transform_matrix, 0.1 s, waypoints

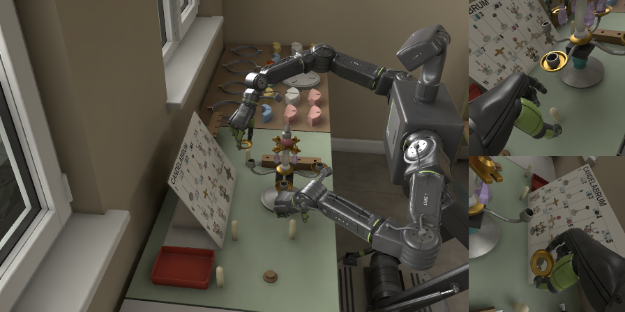R 595 -56 165, 0 -1 -100, 44 90 -1, 34, tips 15 13 124, 15 79 126, 6 45 63, -10 43 56, -22 42 51. L 404 247 111, -18 -29 -94, -86 52 0, 46, tips 15 -5 124, 15 -89 126, 6 -43 74, -10 -41 66, -21 -39 60. Base. Camera 418 1376 1106, 12 -81 -57, -99 -14 -2
right matrix: -0.897 0.442 0.001 0.595 0.442 0.897 -0.008 -0.056 -0.004 -0.007 -1.000 0.165; gripper: 0.034; thumb: 0.015 0.013 0.124; index: 0.015 0.079 0.126; middle: 0.006 0.045 0.063; ring: -0.010 0.043 0.056; little: -0.022 0.042 0.051
left matrix: -0.485 -0.857 -0.176 0.404 -0.805 0.516 -0.293 0.247 0.342 0.000 -0.940 0.111; gripper: 0.046; thumb: 0.015 -0.005 0.124; index: 0.015 -0.089 0.126; middle: 0.006 -0.043 0.074; ring: -0.010 -0.041 0.066; little: -0.021 -0.039 0.060
base: 0.000 0.000 0.000

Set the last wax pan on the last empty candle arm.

right matrix: -0.930 0.368 0.001 0.577 0.368 0.930 0.000 0.035 -0.001 0.000 -1.000 0.199; gripper: 0.018; thumb: 0.016 0.029 0.122; index: 0.016 0.064 0.124; middle: 0.006 0.044 0.064; ring: -0.011 0.044 0.055; little: -0.021 0.042 0.051
left matrix: -0.480 -0.861 -0.168 0.405 -0.811 0.508 -0.290 0.246 0.335 -0.003 -0.942 0.107; thumb: 0.015 -0.006 0.124; ring: -0.010 -0.040 0.065
base: -0.001 0.000 0.000
